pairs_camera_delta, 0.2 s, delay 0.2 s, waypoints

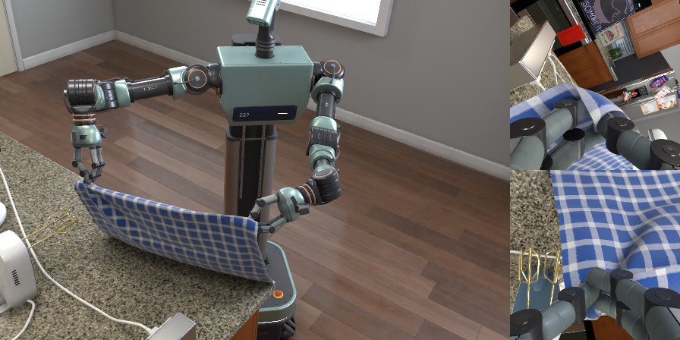R -462 21 1457, 2 98 18, 93 5 -38, 0, tips 0 -5 146, 12 2 147, -12 7 147. L -8 133 1318, -85 39 -34, -31 -91 -27, 0, tips 0 7 146, 12 -5 149, -12 2 146. Camera 2061, 6 -82 -56

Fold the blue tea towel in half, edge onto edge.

R: position x=-4 y=+1 z=-7 rotation rx=-1.4 ry=-0.5 rz=+0.3 grip=+1 thumb thumb_x=+0 thumb_y=+7 thumb_z=-3 index index_x=+0 index_y=-5 index_z=-2 middle middle_x=+0 middle_y=-7 middle_z=-2 | L: position x=-3 y=-1 z=-9 rotation rx=+0.9 ry=-0.9 rz=-0.3 grip=+1 thumb thumb_x=+0 thumb_y=-13 thumb_z=-6 index index_x=+0 index_y=+15 index_z=-6 middle middle_x=+0 middle_y=+7 middle_z=-4
